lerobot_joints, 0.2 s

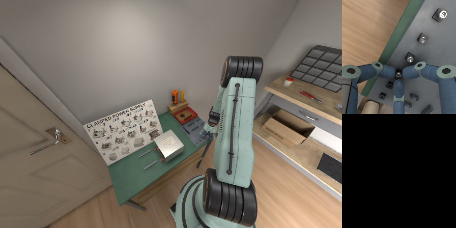R joints 49 45 116 11 17 -60, 271 -334 15, -1 0 -100, 100 0 -1, 14, tips 0 -15 133, 13 7 132, -13 8 132. Torso joints 317. Base. Camera 34 165 769, 56 -39 -73, -57 -82 0
{"j1.pos": 49.3, "j2.pos": 45.2, "j3.pos": 115.7, "j4.pos": 11.0, "j5.pos": 17.0, "j6.pos": -59.6, "grip.pos": 10, "thumb_x.pos": 0.0, "thumb_y.pos": -15.5, "thumb_z.pos": 132.8, "index_x.pos": 12.6, "index_y.pos": 7.3, "index_z.pos": 132.2, "middle_x.pos": -13.4, "middle_y.pos": 7.5, "middle_z.pos": 132.4, "t1.pos": 316.9, "forward.pos": 0.0, "left.pos": 0.0, "turn_left.pos": 0.0}

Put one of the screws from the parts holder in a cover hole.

{"j1.pos": 49.4, "j2.pos": 45.6, "j3.pos": 115.3, "j4.pos": 11.1, "j5.pos": 17.0, "j6.pos": -59.8, "grip.pos": 10, "thumb_x.pos": 0.0, "thumb_y.pos": -15.4, "thumb_z.pos": 132.9, "index_x.pos": 12.4, "index_y.pos": 6.8, "index_z.pos": 131.6, "middle_x.pos": -13.7, "middle_y.pos": 7.6, "middle_z.pos": 132.6, "t1.pos": 316.9, "forward.pos": 0.0, "left.pos": 0.0, "turn_left.pos": 0.0}
